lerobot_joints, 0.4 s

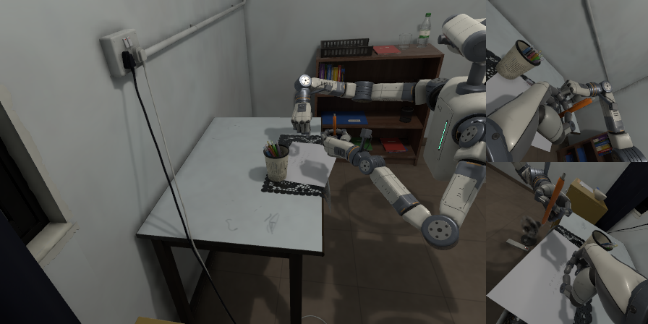R joints 78 28 -55 52 103 -93 -58, 522 -123 836, -13 8 -99, 11 99 6, 0, tips 18 36 106, 20 50 107, 6 45 64, -10 42 57, -22 41 52. L joints 28 42 -43 125 37 -19 110, 427 -38 909, 1 -100 7, -100 -1 7, 0, tips 19 -35 106, 19 -55 108, 6 -45 63, -10 -43 56, -22 -42 51. Torso joints 395. Camera 499 1003 1439, 22 -82 -53, -97 -21 -9
{"right_j1.pos": 78.5, "right_j2.pos": 28.3, "right_j3.pos": -55.0, "right_j4.pos": 52.1, "right_j5.pos": 103.0, "right_j6.pos": -93.2, "right_j7.pos": -57.6, "right_grip.pos": 0, "right_thumb_x.pos": 17.5, "right_thumb_y.pos": 35.7, "right_thumb_z.pos": 106.3, "right_index_x.pos": 19.9, "right_index_y.pos": 50.1, "right_index_z.pos": 107.4, "right_middle_x.pos": 6.3, "right_middle_y.pos": 44.7, "right_middle_z.pos": 63.7, "right_ring_x.pos": -10.4, "right_ring_y.pos": 42.2, "right_ring_z.pos": 57.0, "right_little_x.pos": -21.6, "right_little_y.pos": 41.1, "right_little_z.pos": 51.5, "left_j1.pos": 27.8, "left_j2.pos": 42.1, "left_j3.pos": -43.0, "left_j4.pos": 124.5, "left_j5.pos": 37.2, "left_j6.pos": -18.6, "left_j7.pos": 110.1, "left_grip.pos": 0, "left_thumb_x.pos": 19.1, "left_thumb_y.pos": -35.3, "left_thumb_z.pos": 106.3, "left_index_x.pos": 19.5, "left_index_y.pos": -54.7, "left_index_z.pos": 108.4, "left_middle_x.pos": 6.4, "left_middle_y.pos": -44.7, "left_middle_z.pos": 63.0, "left_ring_x.pos": -9.9, "left_ring_y.pos": -43.0, "left_ring_z.pos": 55.9, "left_little_x.pos": -22.0, "left_little_y.pos": -42.1, "left_little_z.pos": 50.7, "t1.pos": 395.2}

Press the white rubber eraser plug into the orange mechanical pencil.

{"right_j1.pos": 82.3, "right_j2.pos": 26.3, "right_j3.pos": -51.1, "right_j4.pos": 41.6, "right_j5.pos": 111.0, "right_j6.pos": -104.5, "right_j7.pos": -47.5, "right_grip.pos": 0, "right_thumb_x.pos": 17.6, "right_thumb_y.pos": 40.0, "right_thumb_z.pos": 104.1, "right_index_x.pos": 19.5, "right_index_y.pos": 46.3, "right_index_z.pos": 105.0, "right_middle_x.pos": 6.4, "right_middle_y.pos": 44.8, "right_middle_z.pos": 63.6, "right_ring_x.pos": -10.7, "right_ring_y.pos": 42.4, "right_ring_z.pos": 56.8, "right_little_x.pos": -21.2, "right_little_y.pos": 41.1, "right_little_z.pos": 51.4, "left_j1.pos": 27.8, "left_j2.pos": 42.1, "left_j3.pos": -43.0, "left_j4.pos": 124.6, "left_j5.pos": 37.2, "left_j6.pos": -18.6, "left_j7.pos": 110.1, "left_grip.pos": 0, "left_thumb_x.pos": 19.1, "left_thumb_y.pos": -46.3, "left_thumb_z.pos": 100.3, "left_index_x.pos": 21.1, "left_index_y.pos": -42.7, "left_index_z.pos": 100.5, "left_middle_x.pos": 6.4, "left_middle_y.pos": -44.7, "left_middle_z.pos": 62.9, "left_ring_x.pos": -10.0, "left_ring_y.pos": -43.1, "left_ring_z.pos": 55.7, "left_little_x.pos": -21.7, "left_little_y.pos": -42.2, "left_little_z.pos": 50.7, "t1.pos": 395.2}
